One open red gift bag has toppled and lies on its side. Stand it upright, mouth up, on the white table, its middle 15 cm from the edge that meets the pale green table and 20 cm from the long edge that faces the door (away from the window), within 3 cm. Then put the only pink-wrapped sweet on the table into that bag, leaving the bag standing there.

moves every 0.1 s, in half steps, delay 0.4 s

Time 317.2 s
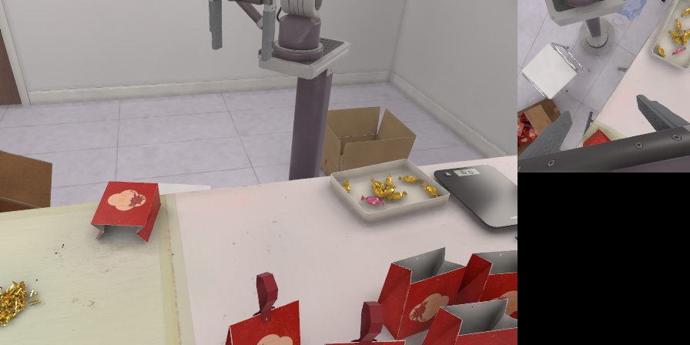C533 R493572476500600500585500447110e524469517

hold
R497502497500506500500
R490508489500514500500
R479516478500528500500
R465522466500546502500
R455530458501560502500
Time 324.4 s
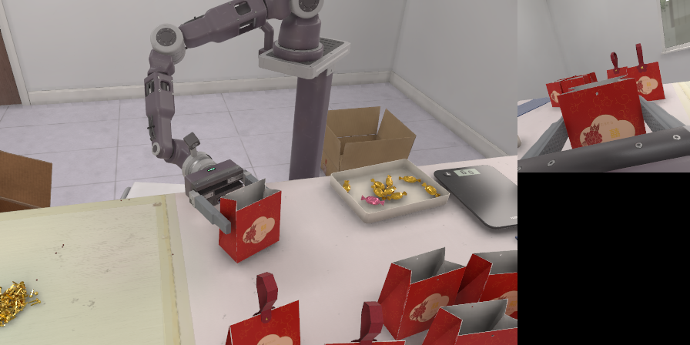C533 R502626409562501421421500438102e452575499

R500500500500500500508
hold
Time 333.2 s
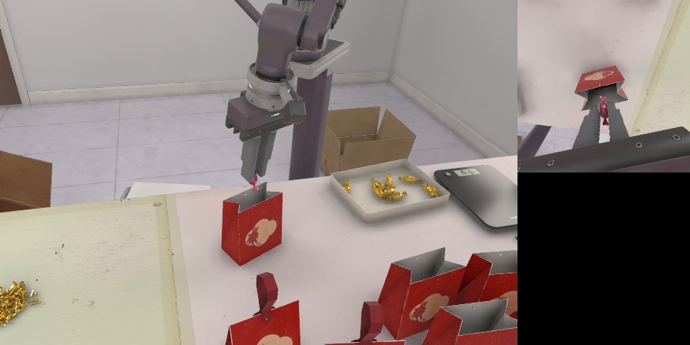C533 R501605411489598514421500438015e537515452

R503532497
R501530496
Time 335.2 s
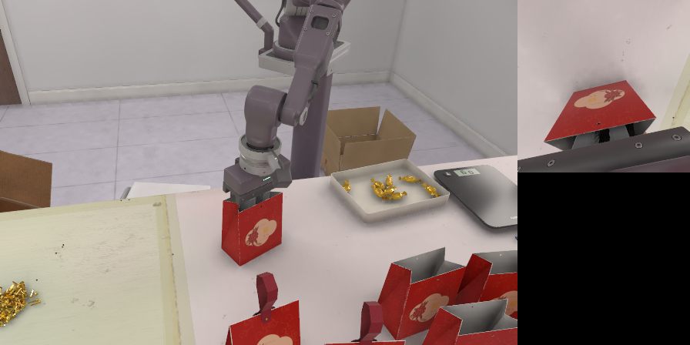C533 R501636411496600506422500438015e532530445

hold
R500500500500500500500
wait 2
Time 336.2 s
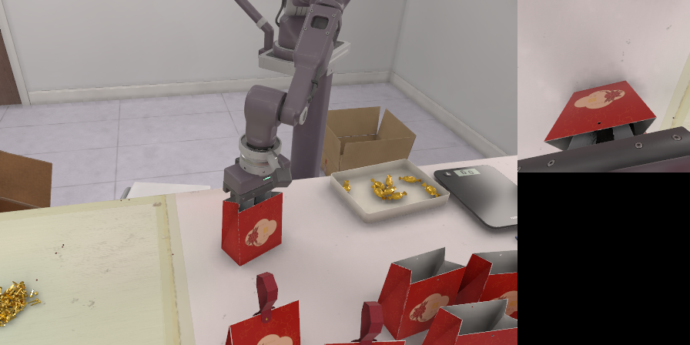C533 R501636411496600505422500437022e532530446

R503418497
R505412497
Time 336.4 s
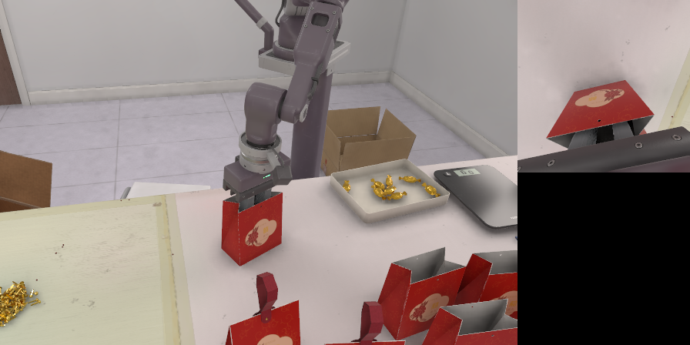C533 R501634411496600505422500437022e532529446

R504408501
R506414516
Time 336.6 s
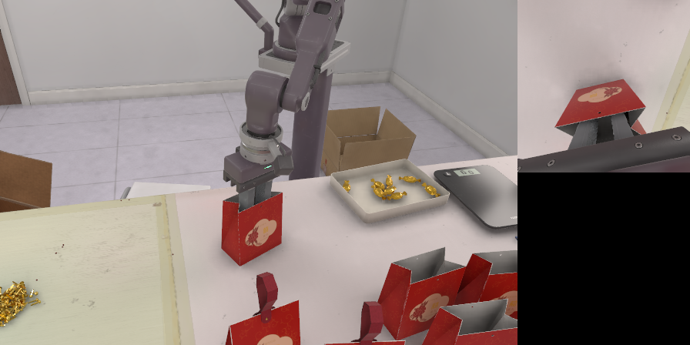C533 R501628411496600505422500438022e533526447

R507422539
R510434560502500500540
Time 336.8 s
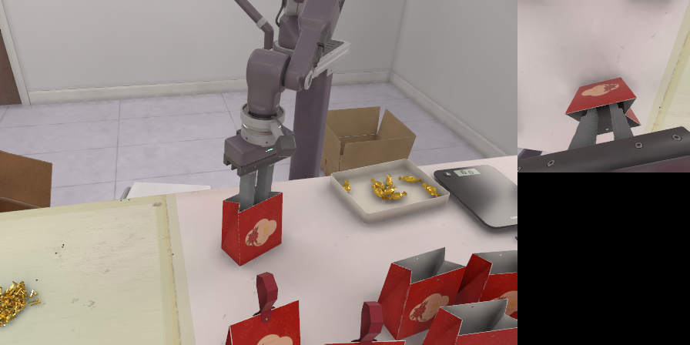C533 R502619410496600505422500438022e534520449

R513446578502500500540
R513460578502500500540
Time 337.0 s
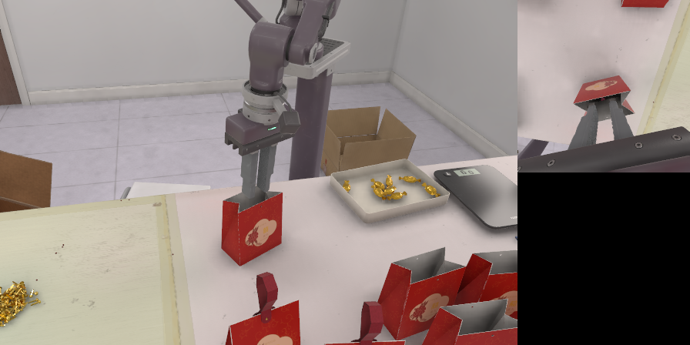C533 R502610410496600505422500437022e534514452

R510472558500500498540
R506484534502500499540
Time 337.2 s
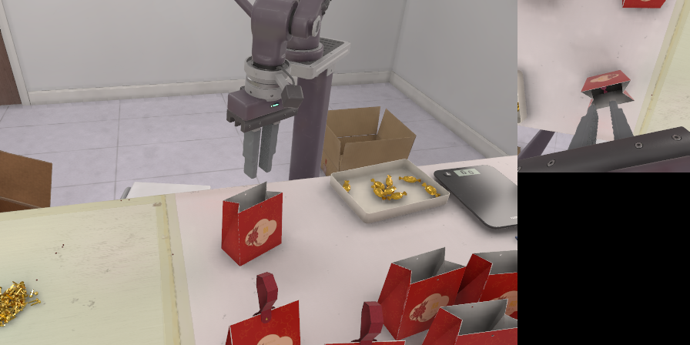C533 R503602415495600505422499438022e536508456

R504494516502500500540
R501500504502500500540
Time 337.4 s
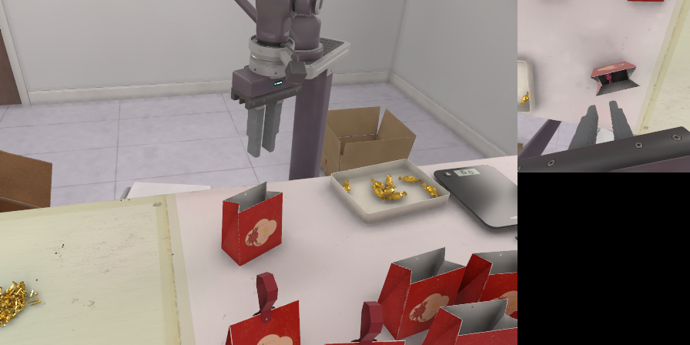C533 R504597423495600505422499437028e538500462

R500500502500500500540
R500500500500500500540
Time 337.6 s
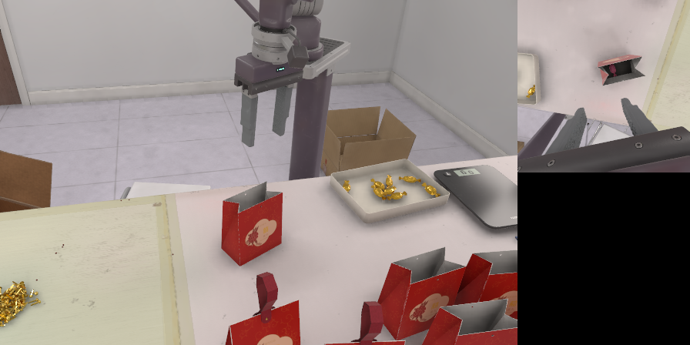C533 R505594428496600504422500437062e539495466

R500500500500500500523
hold
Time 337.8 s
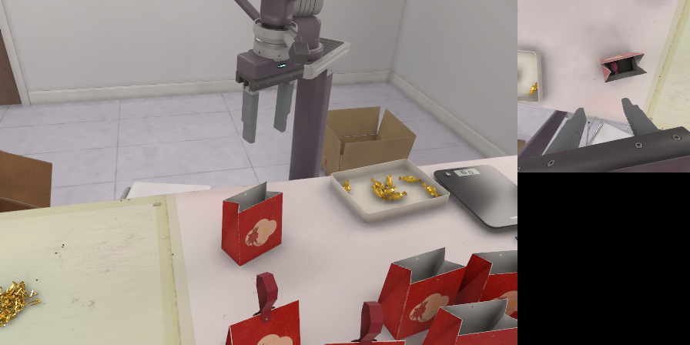C533 R506594430495600505422500437062e540494468

hold
hold
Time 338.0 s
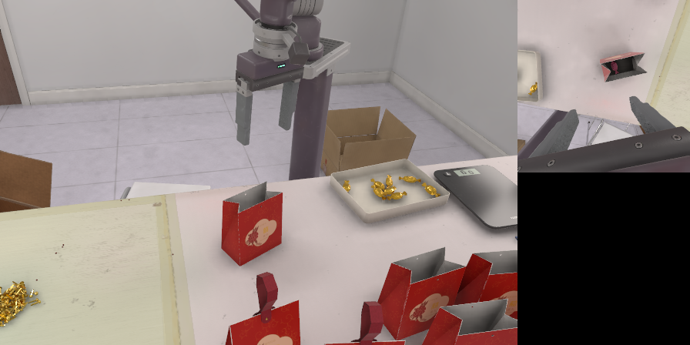C533 R506594430496600505422500437098e540493468

hold
hold
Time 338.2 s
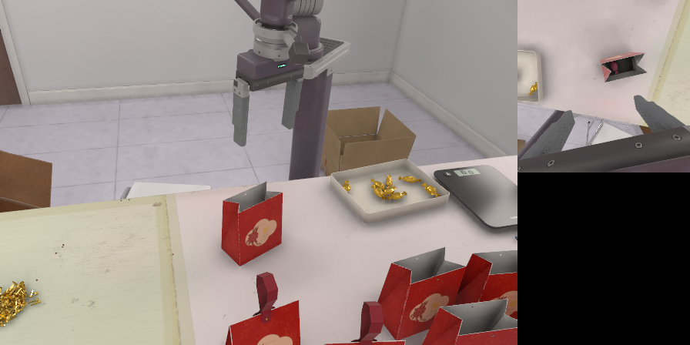C533 R506594430496600505422500437107e540493468

hold
hold
